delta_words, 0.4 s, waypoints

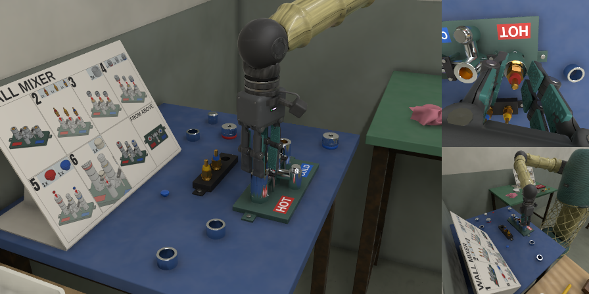R 71 442 814, 1 100 0, -69 1 -72, 31. Camera 1390, -1 45 89, 100 1 0

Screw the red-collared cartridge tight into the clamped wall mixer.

R away 1 ccw 48
